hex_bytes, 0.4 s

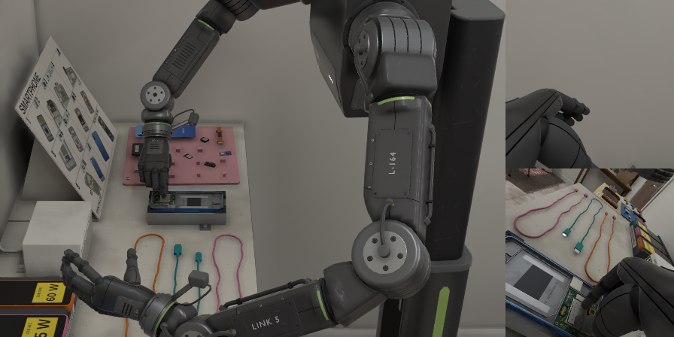R -163 920 1573, 9 100 -4, -8 -3 -100, 2, tips 12 29 104, 13 49 105, 5 36 63, -8 34 55, -18 33 50. L -204 722 1040, -43 -17 89, 86 23 46, 81, tips 13 10 103, 18 -89 104, 3 -89 105, -11 -90 102, -24 -88 86. Base. Camera 971, 1 48 88, 100 -3 0

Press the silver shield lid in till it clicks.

8017FD825800800800FA5800800800800800800800800800800800800800800800800800800800800800000800800800800800800800800800800800800800800800800800800
